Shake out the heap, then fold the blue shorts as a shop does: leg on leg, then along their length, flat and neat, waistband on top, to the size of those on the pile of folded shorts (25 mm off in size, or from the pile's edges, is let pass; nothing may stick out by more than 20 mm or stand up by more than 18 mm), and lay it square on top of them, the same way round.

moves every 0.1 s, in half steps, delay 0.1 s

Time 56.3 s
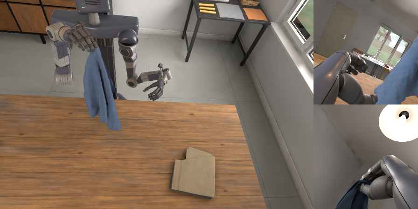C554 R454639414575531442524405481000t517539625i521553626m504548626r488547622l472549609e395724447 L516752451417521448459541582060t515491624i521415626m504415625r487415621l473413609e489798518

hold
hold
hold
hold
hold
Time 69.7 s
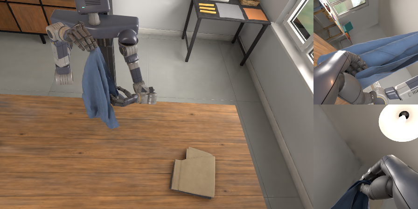C554 R454639414575531442524405481000t517539625i521553626m504548626r488547622l472549609e395724447 L468722424411467532533502594049t515485624i521421625m504421625r487420621l473418609e504788493

hold
hold
hold
hold
hold
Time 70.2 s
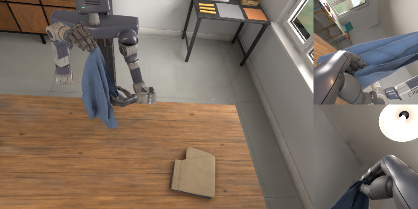C554 R454639414575531442524405481000t517539625i521553626m504548626r488547622l472549609e395724447 L468722424411467532533502594049t515485624i521421625m504421625r487420621l473418609e504788493

hold
hold
hold
hold
hold
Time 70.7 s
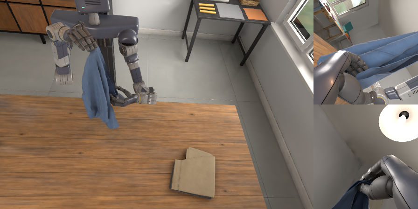C554 R454639414575531442524405481000t517539625i521553626m504548626r488547622l472549609e395724447 L468722424411467532533502594049t515485624i521421625m504421625r487420621l473418609e504788493

hold
hold
hold
hold
hold
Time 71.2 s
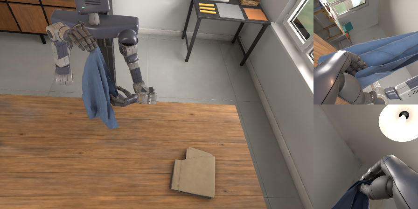C554 R454639414575531442524405481000t517539625i521553626m504548626r488547622l472549609e395724447 L468722424411467532533502594049t515485624i521421625m504421625r487420621l473418609e504788493

hold
hold
hold
hold
hold
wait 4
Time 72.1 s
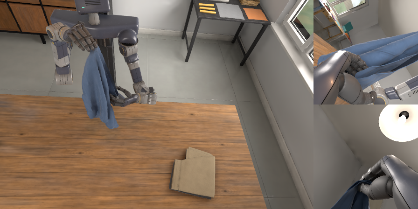C554 R454639414575531442524405481000t517539625i521553626m504548626r488547622l472549609e395724447 L468722424411467532533502594049t515485624i521421625m504421625r487420621l473418609e504788493

hold
Lt500495500i500505500m500505500r500505500l500504500
hold
Lt500495500m500505500r500505500
Lt500496500i500504500m500505500r500505500l500504500
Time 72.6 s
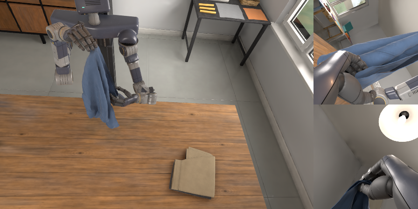C554 R454639414575531442524405481000t517539625i521553626m504548626r488547622l472549609e395724447 L468722424411467532533502594042t515482624i521424625m504424625r487424622l473421609e504788493

Lt500496500i500504500m500505500r500505500
Li500504500m500505500r500505500l500504500
Lt500496500i500504500m500505500r500505500l500504500
Lt500496500i500504500m500505500r500505500l500504500
Lt500496500i500504500m500505500r500505500l500504500
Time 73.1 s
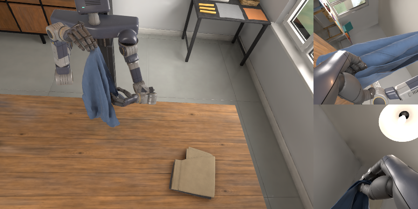C554 R454639414575531442524405481000t517539625i521553626m504548626r488547622l472549609e395724447 L468722424411467532533502594031t515477624i521430625m504431625r487431622l473426609e504788493

Lt500496500i500504500m500505500r500505500l500504500
Lt500496500i500504500m500505500r500505500l500505500
Lt500496500i500504500m500505500r500505500l500505500
Lt500495500i500504500m500505500r500505500l500505500
Lt500496500i500504500m500505500r500505500l500506500
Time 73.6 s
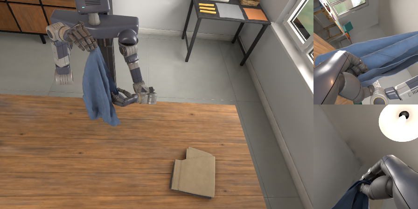C554 R454639414575531442524405481000t517539625i521553626m504548626r488547622l472549609e395724447 L468722424411467532533502594018t515471624i521436625m504439625r487438622l472433610e504788493

Lt500495500i500504500m500505500r500505500l500506500
Lt500495500i500504500m500505500r500505500l500506500
Lt500495500i500505500m500505500r500505500l500506500
Lt499495500i500505500m500505500r500505500l500506500
Lt499495500i500505500m500505500r500505500l500506500
